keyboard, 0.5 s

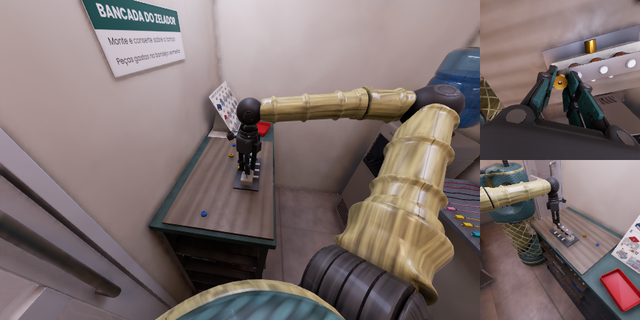R 30 426 502, -1 100 0, 64 1 77, 22. Head -34 38. Camera 544, 0 61 79, 100 0 0

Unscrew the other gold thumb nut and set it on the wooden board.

> i1 q56 x10
